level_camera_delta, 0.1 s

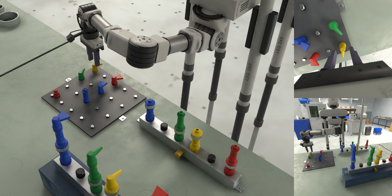R -225 909 1232, 0 100 -1, -62 1 79, 41. Base. Camera 966, 0 67 74, 100 0 0

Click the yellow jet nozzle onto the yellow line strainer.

R500507500 B500500500
